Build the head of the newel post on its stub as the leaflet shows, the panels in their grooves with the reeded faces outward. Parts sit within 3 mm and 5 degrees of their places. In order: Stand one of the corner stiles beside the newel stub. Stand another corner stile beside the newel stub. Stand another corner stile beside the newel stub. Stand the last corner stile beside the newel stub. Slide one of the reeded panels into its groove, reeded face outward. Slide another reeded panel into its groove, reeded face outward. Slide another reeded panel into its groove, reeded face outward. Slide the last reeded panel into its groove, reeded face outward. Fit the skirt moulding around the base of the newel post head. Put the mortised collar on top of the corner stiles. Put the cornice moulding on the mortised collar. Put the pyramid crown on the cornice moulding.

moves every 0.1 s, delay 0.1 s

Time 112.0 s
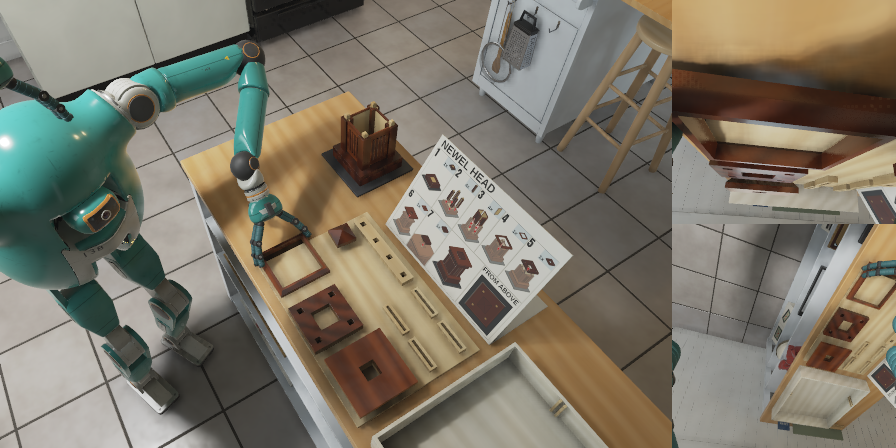C553 R369658412522597486558499582126t500425646i512574647m488574647e330636360 L463794450537578449579502561126t500579644i512423645m488427647e439720549

Li500504502m500502501
Lt500494503i500505502
Lt500493503m500503501
L497500501
L495500501e497505503
L495500501t500494502m500502500e496507504
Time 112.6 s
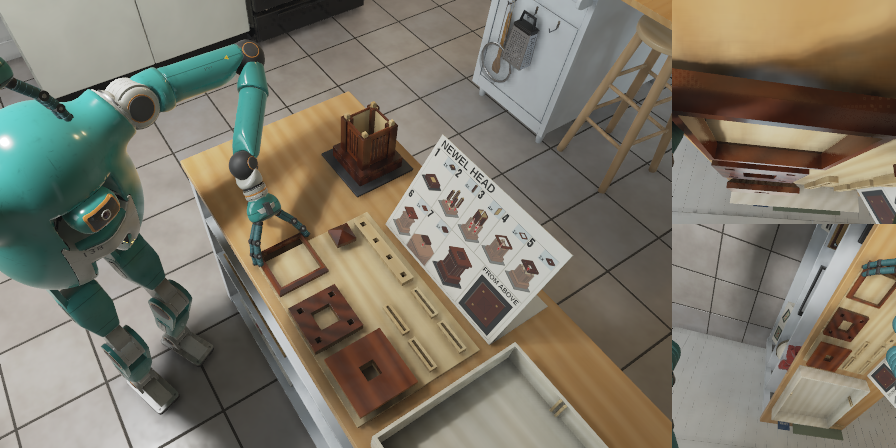C553 R369658412522597486558499582126t500425646i512574647m488574647e330636360 L462794450537578449579502561126t500578644i512423645m488428647e439720549

L496501501t500495502e497505503
L497501500e498504501
Lm500501501
Lt500496502i500504502
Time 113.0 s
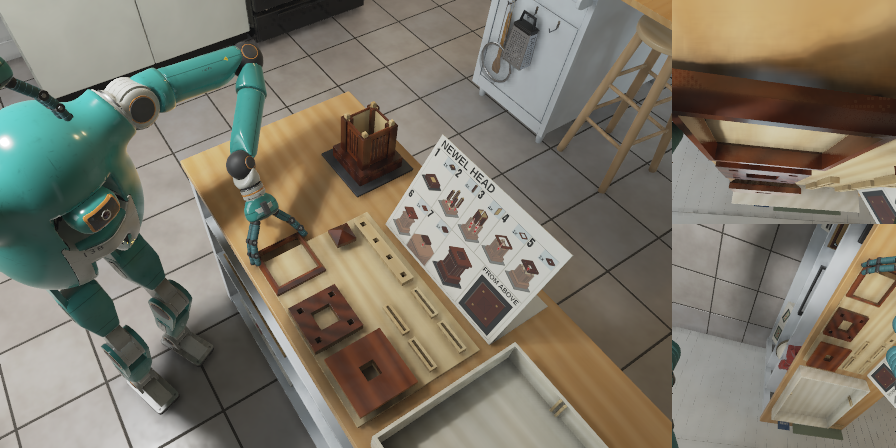C553 R369658412522597486558499582126t500425646i512574647m488574647e330636360 L460794450537578449579502561126t500578644i512423645m488428646e437722550

hold
L500500500t500497501i500503501m500501500
Lt500499500i500501500
Lt500501500i500499500m500499500
